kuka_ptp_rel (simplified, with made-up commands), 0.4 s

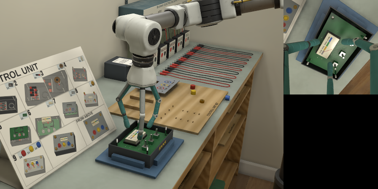R joints 74 -5 -86 68 -109 90 72, 472 200 77, 2 -3 -100, -100 0 -2, 67, tips 0 -37 199, 32 18 200, -41 22 202. Torso joints 458. Base. Camera 45 1179 616, 37 -85 -37, -91 -41 5

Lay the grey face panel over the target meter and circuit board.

PTP_REL {A1 1.33, A2 15.00, A3 1.21, A4 11.77, A5 2.63, A6 0.97, A7 -3.52}
GRIP(111.0)
SET_thumb({thumb_x 0.0, thumb_y -20.2, thumb_z 0.1})
SET_index({index_x 18.1, index_y 10.5, index_z 0.2})
SET_middle({middle_x -11.1, middle_y 7.4, middle_z -1.3})
